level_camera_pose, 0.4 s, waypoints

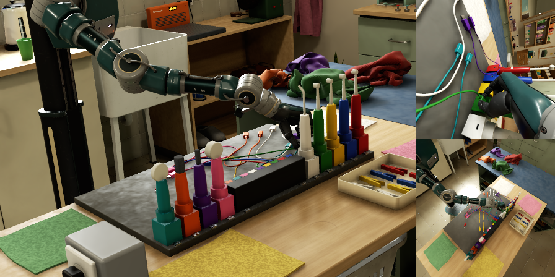R 209 647 1650, 35 83 -44, 79 0 62, 1, tips 17 35 124, 17 56 125, 6 45 63, -10 43 56, -22 42 51. Base. Camera 710, -3 34 94, 100 8 0
R552662662535583456579500562001t500500500i500500500m500500500r500500500l500500500 B500500500

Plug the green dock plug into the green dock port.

R553662660535582455579500561000t500531485i506469483m500501499
